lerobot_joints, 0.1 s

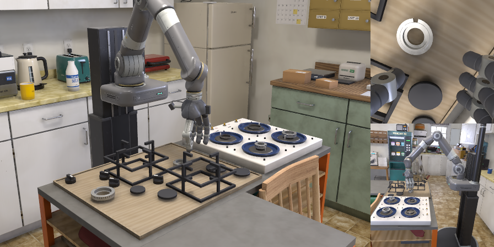R joints 16 33 7 105 -18 49 -132, 587 -98 107, 0 0 -100, -39 92 0, 74, tips 0 -49 176, 30 48 178, 0 48 178, -30 48 178. Torso joints 810. Base. Camera 1625 -1164 645, -68 67 -30, 70 71 0
{"j1.pos": 16.2, "j2.pos": 33.0, "j3.pos": 7.0, "j4.pos": 105.2, "j5.pos": -18.1, "j6.pos": 48.8, "j7.pos": -132.2, "grip.pos": 48, "thumb_x.pos": 0.0, "thumb_y.pos": -49.5, "thumb_z.pos": 176.2, "index_x.pos": 30.3, "index_y.pos": 48.0, "index_z.pos": 178.0, "middle_x.pos": 0.0, "middle_y.pos": 47.6, "middle_z.pos": 178.2, "ring_x.pos": -30.3, "ring_y.pos": 47.9, "ring_z.pos": 178.0, "t1.pos": 809.7, "forward.pos": 0.0, "left.pos": 0.0, "turn_left.pos": 0.0}

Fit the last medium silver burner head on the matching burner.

{"j1.pos": 20.6, "j2.pos": 33.1, "j3.pos": 7.3, "j4.pos": 107.6, "j5.pos": -18.6, "j6.pos": 45.9, "j7.pos": -139.3, "grip.pos": 49, "thumb_x.pos": 0.0, "thumb_y.pos": -49.9, "thumb_z.pos": 176.2, "index_x.pos": 30.3, "index_y.pos": 47.8, "index_z.pos": 178.7, "middle_x.pos": 0.0, "middle_y.pos": 48.0, "middle_z.pos": 178.2, "ring_x.pos": -30.3, "ring_y.pos": 48.0, "ring_z.pos": 178.7, "t1.pos": 809.8, "forward.pos": 0.0, "left.pos": 0.0, "turn_left.pos": 0.0}
